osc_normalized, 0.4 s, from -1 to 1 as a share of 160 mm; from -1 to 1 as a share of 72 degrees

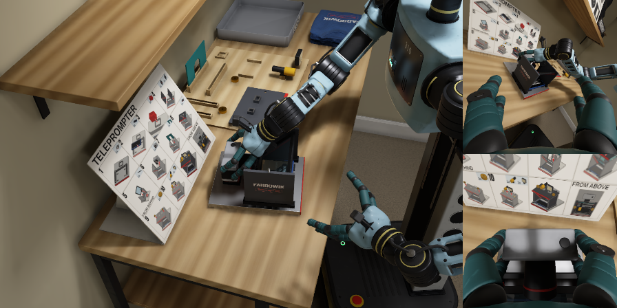R 534 12 95, 65 -12 -75, -19 -98 0, 94, tips 19 -54 131, 19 56 132, -19 55 132, -19 -55 132. L 314 293 214, 48 -85 -20, -68 -51 53, 112, tips 19 66 131, 19 -66 131, -19 -66 131, -19 66 131. Base. Camera 521 958 1024, 1 -72 -69, -100 3 -5

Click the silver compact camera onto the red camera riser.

[0.002, -0.003, -0.007, 0.000, -0.004, -0.011, -0.76, -0.003, -0.241, 0.005, 0.006, 0.367, 0.043, 0.006, 0.366, 0.049, 0.006, -0.366, 0.049, -0.002, 0.001, 0.000, 0.000, 0.000, 0.000, -1.00, 0.000, 0.000, 0.000, 0.000, 0.000, 0.000, 0.000, 0.000, 0.000, 0.000, 0.000, 0.000, 0.000, 0.000, 0.000]
